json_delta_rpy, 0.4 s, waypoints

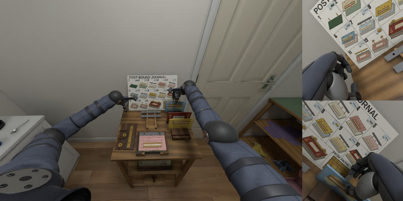R 767 47 146, 7 2 -100, 88 47 7, 23, tips 15 27 124, 21 66 126, 4 66 125, -13 66 122, -28 68 109. L 594 371 116, 5 2 -100, -94 -34 -5, 15, tips 17 -26 106, 17 -68 108, 6 -43 74, -10 -40 66, -21 -39 59. Base. Camera 131 28 632, 74 25 -63, 32 -95 0

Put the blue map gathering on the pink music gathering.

{"right": {"position": {"x": -0.4, "y": -1.6, "z": -19.6}, "rotation": {"roll": 0.0, "pitch": 0.5, "yaw": 0.0}, "grip": 0.11, "thumb": {"thumb_x": 0.1, "thumb_y": 6.3, "thumb_z": 0.0}, "index": {"index_x": 0.0, "index_y": -8.4, "index_z": 0.0}, "middle": {"middle_x": 0.0, "middle_y": -7.4, "middle_z": 0.0}, "ring": {"ring_x": 0.0, "ring_y": -8.4, "ring_z": 0.0}, "little": {"little_x": -0.1, "little_y": -7.4, "little_z": 0.0}}, "left": {"position": {"x": 0.1, "y": 0.0, "z": -0.1}, "thumb": {"thumb_x": -0.1, "thumb_y": -0.4, "thumb_z": 0.0}, "index": {"index_x": -0.3, "index_y": 0.0, "index_z": -0.1}, "middle": {"middle_x": 0.0, "middle_y": 0.0, "middle_z": 0.1}, "ring": {"ring_x": -0.1, "ring_y": 0.0, "ring_z": -0.5}, "little": {"little_x": 0.6, "little_y": 0.1, "little_z": -0.6}}}
